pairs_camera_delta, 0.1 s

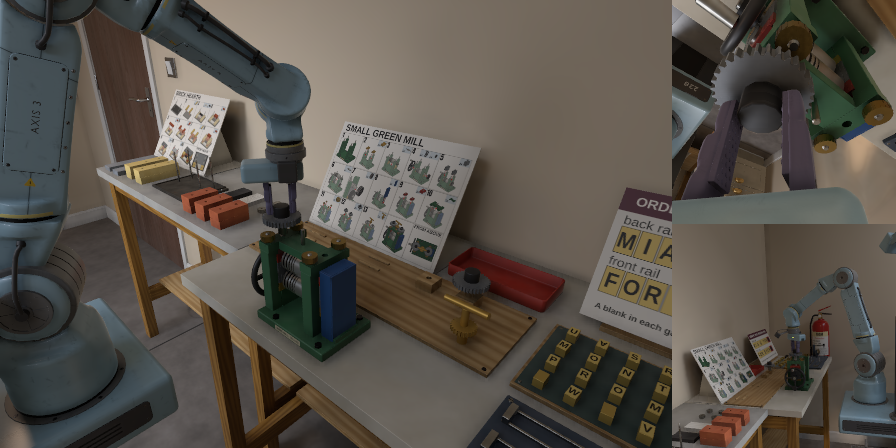R -85 -33 779, 1 90 44, 99 -7 12, 29. Base. Camera 1369, -1 -91 -42

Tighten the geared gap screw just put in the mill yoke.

position x=-1 y=+2 z=-5 rotation rx=+0.2 ry=+23.0 rz=+11.5 grip=-10 | base forward=+0 left=+0 turn_left=+0.0
